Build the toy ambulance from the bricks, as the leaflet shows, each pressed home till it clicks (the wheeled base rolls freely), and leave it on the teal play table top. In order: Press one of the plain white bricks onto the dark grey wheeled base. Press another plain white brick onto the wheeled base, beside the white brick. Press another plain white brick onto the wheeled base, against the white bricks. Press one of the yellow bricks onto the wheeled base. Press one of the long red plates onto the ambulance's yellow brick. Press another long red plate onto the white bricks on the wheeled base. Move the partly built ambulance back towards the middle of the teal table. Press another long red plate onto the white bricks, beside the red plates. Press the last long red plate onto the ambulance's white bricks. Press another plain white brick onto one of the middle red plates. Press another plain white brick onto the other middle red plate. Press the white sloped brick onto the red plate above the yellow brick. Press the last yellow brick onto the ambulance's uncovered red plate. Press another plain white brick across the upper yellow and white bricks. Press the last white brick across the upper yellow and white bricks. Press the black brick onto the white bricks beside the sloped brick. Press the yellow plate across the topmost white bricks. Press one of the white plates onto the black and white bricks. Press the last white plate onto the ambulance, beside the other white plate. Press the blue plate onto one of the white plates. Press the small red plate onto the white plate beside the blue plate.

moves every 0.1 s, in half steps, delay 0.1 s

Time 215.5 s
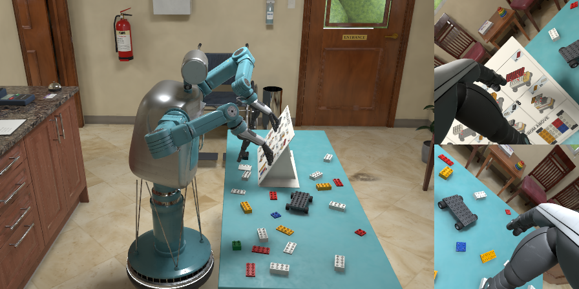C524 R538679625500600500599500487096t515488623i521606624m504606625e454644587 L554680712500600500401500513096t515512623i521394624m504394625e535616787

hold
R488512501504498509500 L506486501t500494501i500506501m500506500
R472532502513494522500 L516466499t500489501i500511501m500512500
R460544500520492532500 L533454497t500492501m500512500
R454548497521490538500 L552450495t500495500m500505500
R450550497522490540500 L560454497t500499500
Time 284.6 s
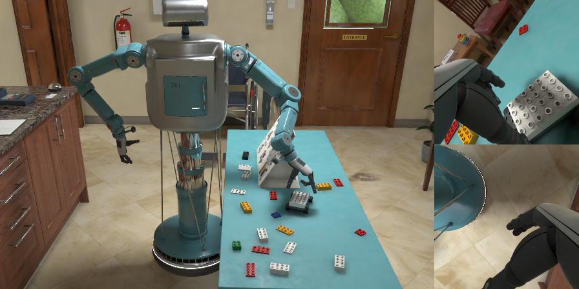C524 R391733766545555571465583457096t515488623i521606624m504606625e335630762 L592725652500600500407500538071t515511623i516394624m506455584e584648727

Lm500501494
Lm500500495
Le506486492
Le513474484
Le514468480
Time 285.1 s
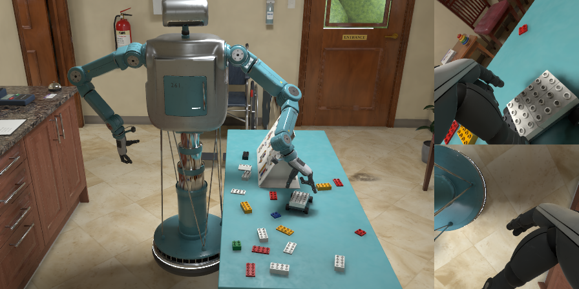C524 R391733766545555571465583457096t515488623i521606624m504606625e335630762 L592725652500600500407500538072t515512623i515394624m506457575e584647726

Le513470479
Le511470479
Le508472479
Le506474479
Le505474480
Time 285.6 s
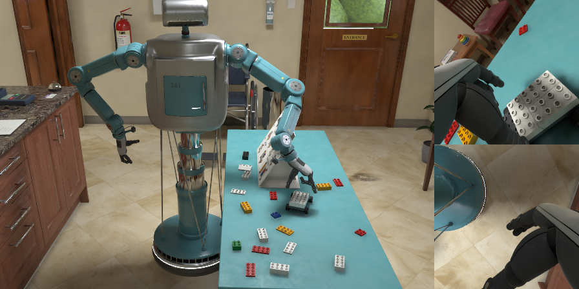C524 R391733766545555571465583457096t515488623i521606624m504606625e335630762 L592725652500600500407500538072t515512623i515394624m506457575e587639721

Le504474479
Le504476479
hold
hold
hold
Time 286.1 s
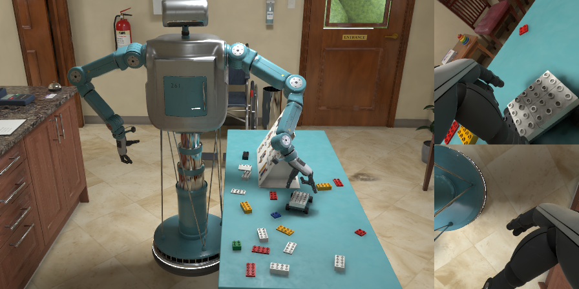C524 R391733766545555571465583457096t515488623i521606624m504606625e335630762 L592725652500600500407500538072t515512623i515394624m506457575e589633716

hold
L520500479500508500500t500491502i500503501
L542500456500518500500t501486502i500508502e493496483
L564500436500528500500t501485500i500511502
L577500431500536500500t500488494i500513499
L579502455500544500500t500489487i500511494
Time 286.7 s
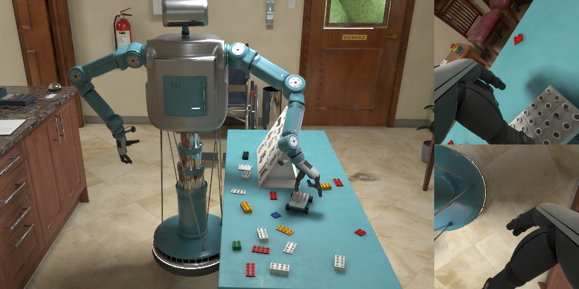C524 R391733766545555571465583457096t515488623i521606624m504606625e335630762 L600726644500600501412500548055t515499624i515402626m506457575e587633713

L576506491498548499500t500489484i500511488
L560510546498552499500t501490488i501511484
L543514593498554499500t501488494i501510489
L531516616498554499500t501490498i501510495
L525518618499552502500t500496500i501509499
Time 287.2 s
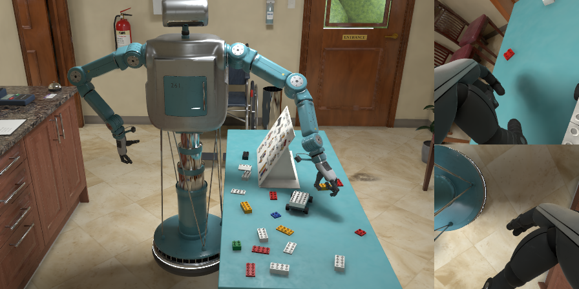C524 R391733766545555571465583457096t515488623i521606624m504606625e335630762 L618728650501600500445500584023t517479607i516424608m506457575e593629724

L521520609501546503500i501506499
L519520599502540501500t500501500
L518520592500532500500i500501500
L520522584500526500500t500500499
L517528569500520500500t500498499i500504499m500500499
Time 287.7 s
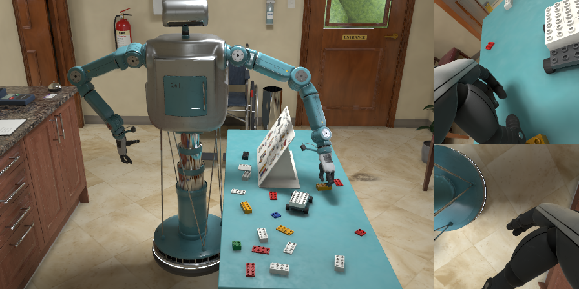C524 R391733766545555571465583457096t515488623i521606624m504606625e335630762 L623733677501600500480500598017t517477607i517432608m506457575e597629738

L510532547i500501500m500499500
L504526527502504501500i500502499
L503512513t501499500i500499500
L501502503500500500500
L500500500
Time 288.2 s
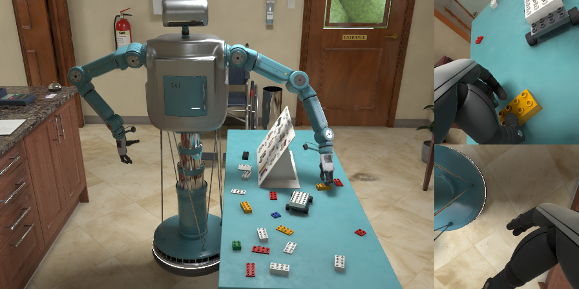C524 R391733766545555571465583457096t515488623i521606624m504606625e335630762 L625738686500600500487500599015t517474606i517434607m506456574e595633740

Lm500501500
hold
L498502499
L498504499
L500506500
L500508500
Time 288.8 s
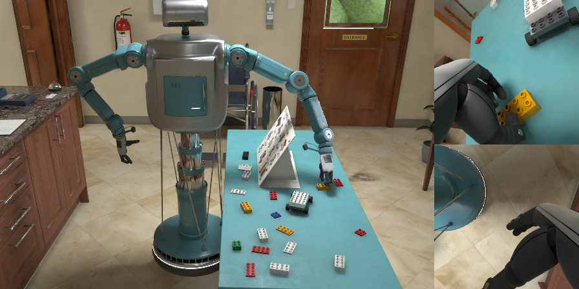C524 R391733766545555571465583457096t515488623i521606624m504606625e335630762 L625739686500600500487500599014t518474606i517433607m506457574e595634740

L500514500
L500514500t500495500i500504500
L500510500
Li501504500
L500502500t500501500i501504500
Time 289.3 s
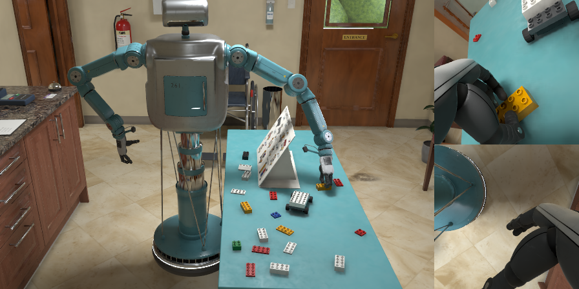C524 R391733766545555571465583457096t515488623i521606624m504606625e335630762 L625742686500600500487500599009t518471606i518436607m506457574e594637739

Lt500503500i501504501
Lt500501500i500501500
Lt500496498i500502498m500500498
L499488502t500492497i500505497m500500497
L500462500t501492497i501506497m500500497
